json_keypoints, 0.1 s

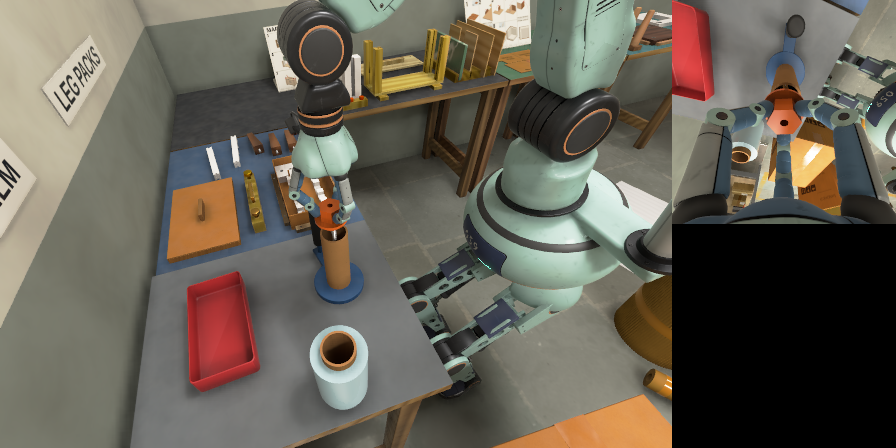R 381 -3 217, 1 0 -100, -98 21 -1, 29, tips 0 -22 146, 19 11 146, -20 11 146. Base. Camera 466 388 578, -17 -69 -71, -95 30 -7
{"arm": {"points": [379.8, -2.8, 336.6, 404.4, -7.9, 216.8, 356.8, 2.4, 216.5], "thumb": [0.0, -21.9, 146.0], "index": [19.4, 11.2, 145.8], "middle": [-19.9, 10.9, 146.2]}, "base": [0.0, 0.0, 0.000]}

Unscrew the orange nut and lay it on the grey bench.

{"arm": {"points": [399.8, -11.5, 349.4, 416.2, -16.6, 229.5, 384.7, -6.2, 229.4], "thumb": [0.0, -8.0, 139.5], "index": [2.4, 0.7, 136.8], "middle": [-1.4, 0.9, 136.2]}, "base": [-0.1, 0.0, 0.000]}
